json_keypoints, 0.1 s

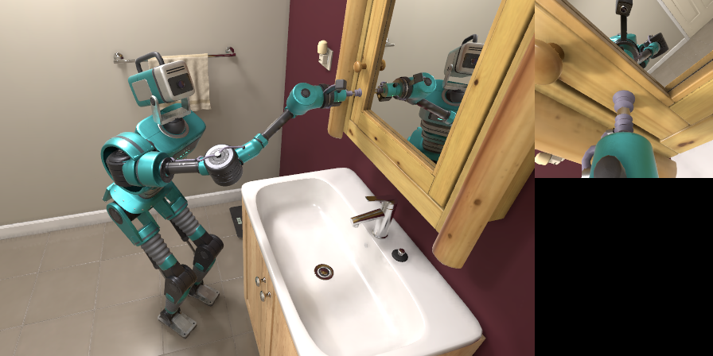R 609 244 1252, 71 71 0, 58 -58 -57, 0. Camera 818 -727 1645, -37 71 -60, 88 48 3
{"arm": {"points": [523.7, 159.2, 1252.1, 602.9, 249.7, 1257.8, 614.5, 238.1, 1246.4]}}

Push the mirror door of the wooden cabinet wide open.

{"arm": {"points": [521.1, 151.9, 1252.1, 598.7, 243.8, 1257.8, 610.5, 232.4, 1246.4]}}
